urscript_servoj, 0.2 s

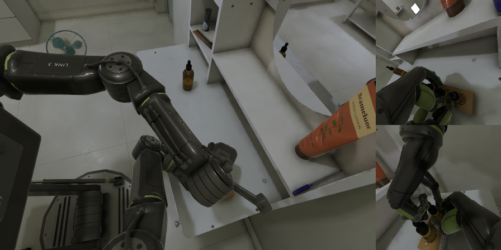R joints 88 -1 -121 89 -145 104 24, 567 -20 38, 87 14 -47, 16 -99 0, 7, tips 16 33 123, 16 65 124, 7 45 63, -10 43 56, -22 42 51. L joints 90 -6 -93 59 58 -103 113, 571 -21 72, -1 0 -100, -64 -77 0, 27, tips 15 -26 124, 23 -68 125, 7 -68 125, -10 -41 66, -22 -39 59. Torso joints 281. Base. Camera 428 -161 594, 13 50 -86, 98 -19 4
servoj([1.5382, -0.0146, -2.1047, 1.5554, -2.5349, 1.8077, 0.4129]) # right
rq_move(237) # right
set_thumb([0.016, 0.033, 0.123]) # right
set_index([0.016, 0.065, 0.124]) # right
set_middle([0.007, 0.045, 0.063]) # right
set_ring([-0.010, 0.043, 0.056]) # right
set_little([-0.022, 0.042, 0.051]) # right
servoj([1.5624, -0.1078, -1.6317, 1.0352, 1.0101, -1.7955, 1.9711]) # left
rq_move(183) # left
set_thumb([0.015, -0.026, 0.124]) # left
set_index([0.023, -0.068, 0.125]) # left
set_middle([0.007, -0.068, 0.125]) # left
set_ring([-0.010, -0.041, 0.066]) # left
set_little([-0.022, -0.039, 0.059]) # left
set_torso([0.281])
set_base([0.000, 0.000, 0.0000])

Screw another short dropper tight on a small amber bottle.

servoj([1.5344, -0.0159, -2.1083, 1.5498, -2.5327, 1.8049, 0.4095]) # right
rq_move(255) # right
set_thumb([0.018, 0.073, 0.102]) # right
set_index([0.025, 0.019, 0.096]) # right
set_middle([0.007, 0.044, 0.063]) # right
set_ring([-0.010, 0.044, 0.055]) # right
set_little([-0.021, 0.041, 0.052]) # right
servoj([1.5623, -0.1081, -1.6316, 1.0334, 1.0101, -1.7948, 1.9699]) # left
set_index([0.023, -0.069, 0.125]) # left
set_ring([-0.010, -0.041, 0.065]) # left
set_little([-0.021, -0.039, 0.058]) # left
set_base([0.000, 0.000, -0.0002])
